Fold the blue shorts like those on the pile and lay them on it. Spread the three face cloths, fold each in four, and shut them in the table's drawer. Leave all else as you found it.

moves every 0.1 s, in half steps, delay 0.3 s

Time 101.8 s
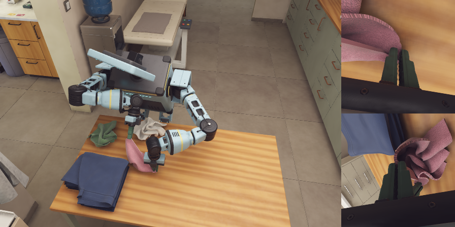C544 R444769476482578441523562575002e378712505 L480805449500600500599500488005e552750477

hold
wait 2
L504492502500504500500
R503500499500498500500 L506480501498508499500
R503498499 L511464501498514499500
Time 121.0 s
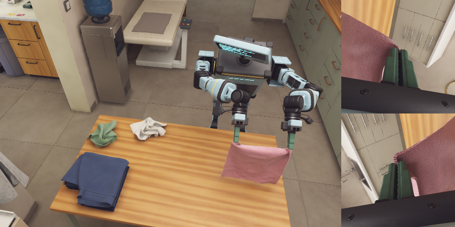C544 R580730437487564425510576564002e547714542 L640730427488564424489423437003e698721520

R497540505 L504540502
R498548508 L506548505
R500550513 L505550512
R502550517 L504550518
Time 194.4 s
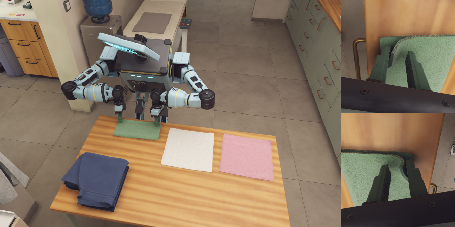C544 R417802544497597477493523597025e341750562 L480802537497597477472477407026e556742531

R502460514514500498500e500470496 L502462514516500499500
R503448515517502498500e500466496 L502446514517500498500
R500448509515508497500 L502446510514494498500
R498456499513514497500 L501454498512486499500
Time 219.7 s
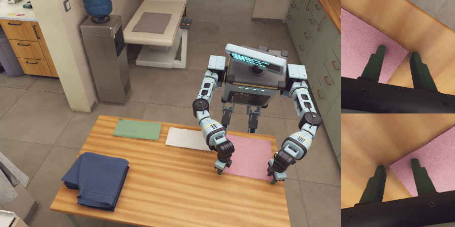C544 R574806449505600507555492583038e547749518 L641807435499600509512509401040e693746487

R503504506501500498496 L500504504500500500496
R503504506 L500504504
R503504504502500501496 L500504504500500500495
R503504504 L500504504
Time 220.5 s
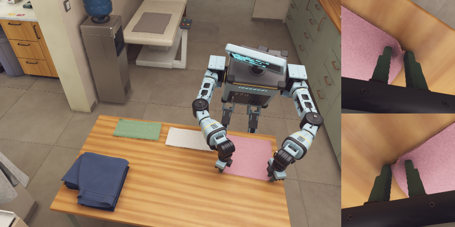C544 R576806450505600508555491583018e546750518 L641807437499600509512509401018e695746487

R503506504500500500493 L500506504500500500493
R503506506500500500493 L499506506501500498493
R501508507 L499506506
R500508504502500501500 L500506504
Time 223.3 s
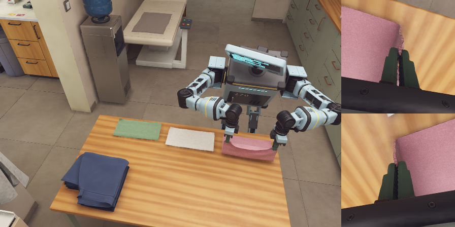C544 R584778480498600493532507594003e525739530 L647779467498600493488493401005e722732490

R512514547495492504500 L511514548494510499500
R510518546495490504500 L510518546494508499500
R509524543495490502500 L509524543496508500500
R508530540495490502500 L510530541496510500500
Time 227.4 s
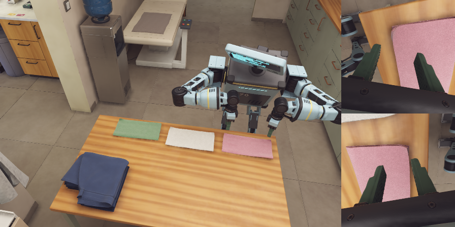C544 R589783514498599490507510599040e516741537 L654785503498600495443495418053e730733493

R466484474497502501500 L473494482504522497500
R473490479497502501500 L481498485501516498500
R486496488 L490500493500508500500
L497500496500502500503
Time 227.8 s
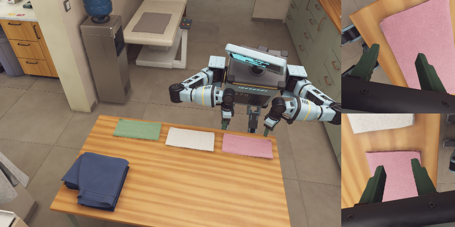C544 R581777508499599488508513599040e512738542 L648781499499600499426499433057e724732491

hold
hold
hold
hold
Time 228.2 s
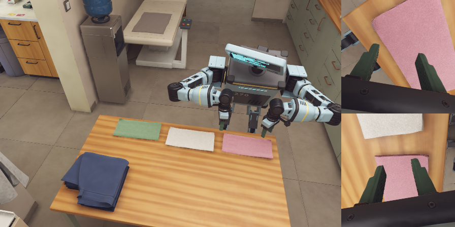C544 R578776505498599486509514599040e510738544 L645781497500600500421500439058e721733490

R496498500498500499500 L495498502500506500500
R490498497496502500500e492490512 L487498503500514500503
R484496496493504501500e487492516 L479498502500520500500
R480494494491504500500 L472498501500526500503
R479494493490506502500 L472498501501528498500
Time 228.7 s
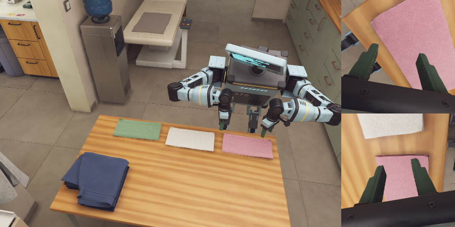C544 R577776505498599485509515598040e510738544 L644781497500600500419500441060e721733490

R479496493490506502500 L472496501501528498500
R480496494490504502500 L472498501500528500500
R480494494491504500500 L471498503499530502505
R479494493491506500500 L470496502500530500500
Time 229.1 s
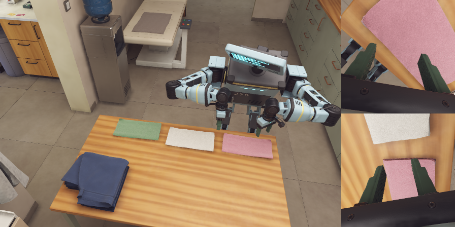C544 R573775504497598479513521597040e507737548 L638780497500600500409500458066e715733488

R479494493490506502500 L470496502500528500500e472492497
R480494494488504501500 L471498503500528500500
R480494494491504500500 L471498503500528500505
R479494493491504500500 L472498501500528500500
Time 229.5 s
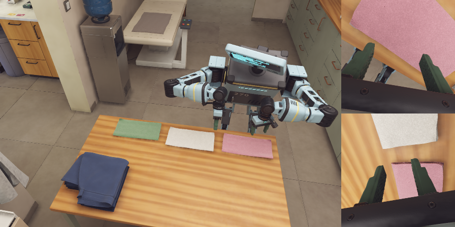C544 R569774503496596473516527595040e504737552 L633780498500600500403500477071e708733487

R479494493490506502500 L472496501500528500500
R479494496490506502500 L471496503500528500500
R479494496490504502500 L471498503500528500503
R483496494493504501500 L477498501500522500500
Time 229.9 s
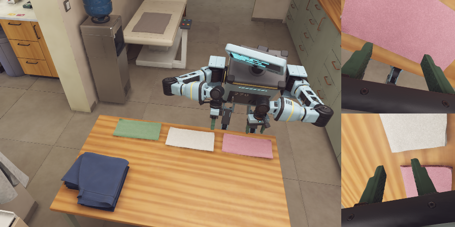C544 R564772501494593465519535591040e501737557 L626779498500600500400500501076e702732487

R488498496496504500500 L484498501500516500500
L491500500
R498500499 L498500499500502500500
hold
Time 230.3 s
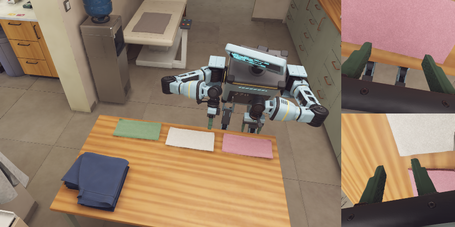C544 R560771500492591460523541588040e499738560 L620779499500600500402500520079e696732487

R500500500
L500502500
L500510496
L502518492
L502528488
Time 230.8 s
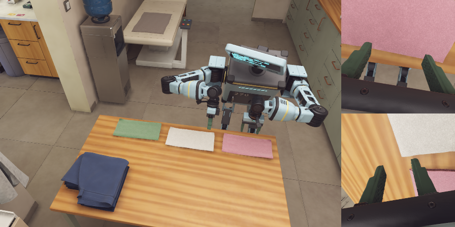C544 R559771500492591459523542588040e499738561 L620779499500600500402500522079e695732487

L501536485
L501542485
L503542486
L502542488
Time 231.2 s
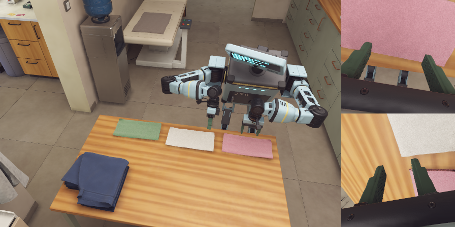C544 R559771500492591459523542588040e499738561 L620782497500600500402500522079e695734487

L500540491
L500540496
L499542497
L500544500
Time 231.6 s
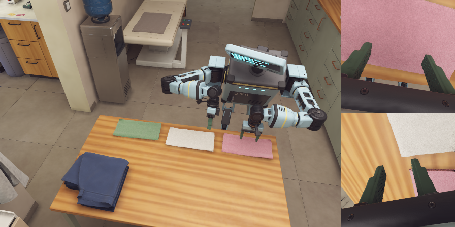C544 R559771500492591459523542588040e499738561 L620792494500600500402500522079e696740486

L500540500
L500534500
L500524500
L500512500e500498500
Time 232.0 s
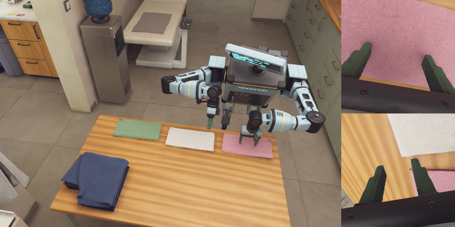C544 R559771500492591459523542588040e499738561 L620801493500600500402500522079e696745486

hold
hold
L500508500501500498494
L500506500501500498490
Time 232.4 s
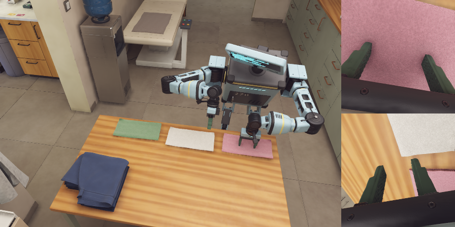C544 R560771500492591459523542588040e499738561 L620805494500600500402500522079e697746487

hold
L503506499500498500497
hold
L502506501499500497495
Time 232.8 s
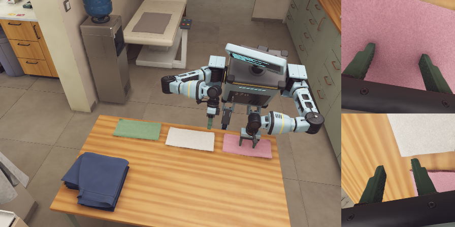C544 R559771500492591459523542588040e499738561 L620805494500600500402500522070e696746487

hold
hold
L503506499500500500493
hold
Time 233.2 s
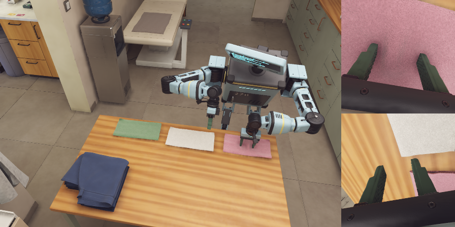C544 R560771500492591459523542588040e499738561 L620805494500600500402500521062e696746487

L502506501
L502506501501500498500
hold
hold
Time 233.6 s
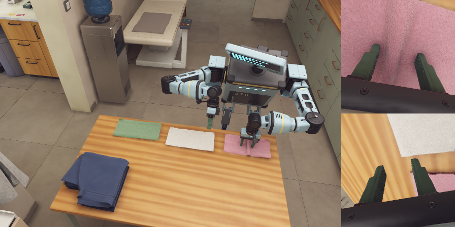C544 R559771500492591459523542588040e499738561 L620805494499600499402499521055e697746487

L502506501501500498494
hold
L503506499
hold
L503506499500500500494
hold
L502506501
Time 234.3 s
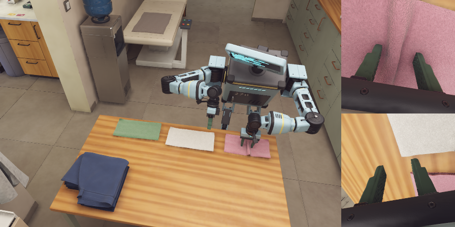C544 R559771500492591459523542588040e499738561 L620805494500600500402500521050e696746487

L502506501501500498493
hold
hold
L503506499501500498494
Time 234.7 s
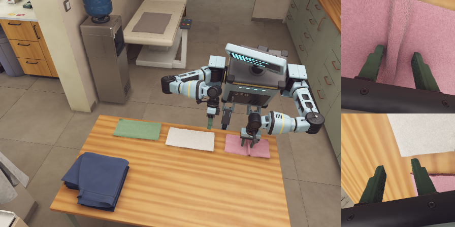C544 R559771500492591459523542588040e499738561 L620805494499600500402499521044e697746487

hold
hold
L500506500500500500493
hold
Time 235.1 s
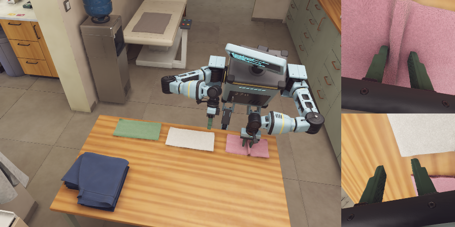C544 R559771500492591459523542588040e499738561 L620805494499600500402499522032e697746487

hold
L502506501501500498494
hold
hold
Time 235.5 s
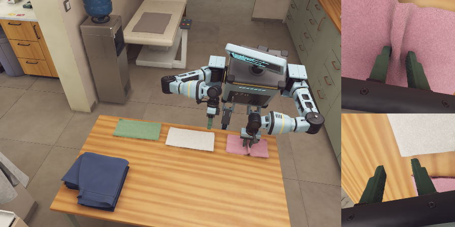C544 R560771500492591459523542588040e499738561 L620805494499600500402499522026e697746487

L502506501500500500493
hold
hold
L500506500501500498492
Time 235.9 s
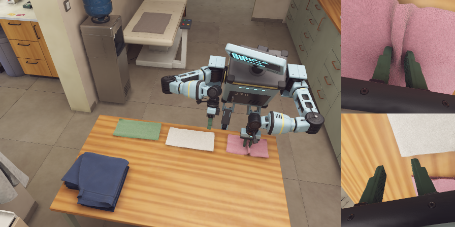C544 R559771500492591459523542588040e499738561 L620805494500600500402500522021e696746487

L500506500501500498492
L502508501500500500495
L502508501500500500495
hold
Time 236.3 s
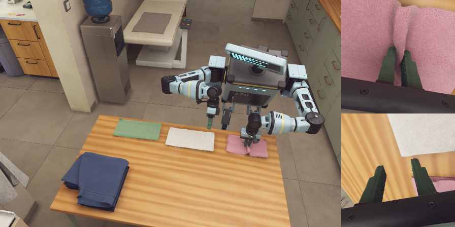C544 R560771500492591459523542588040e499738561 L620805494499600500402499522011e697746487

hold
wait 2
L502498501
L502486501
L502472501
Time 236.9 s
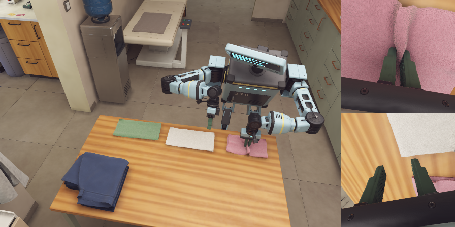C544 R559771500492591459523542588040e499738561 L620805494499600500402499522008e697746487

L500458500
L500452500
L502452501
L502452501500498500500
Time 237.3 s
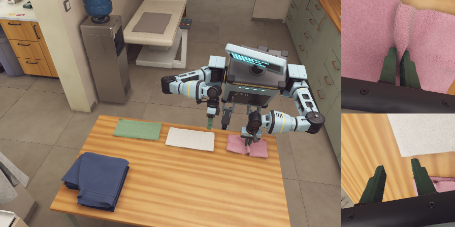C544 R559771500492591459523542588040e499738561 L620802494500600500402500522008e697744486

L503454499
L502454501
L504456500
L505456498
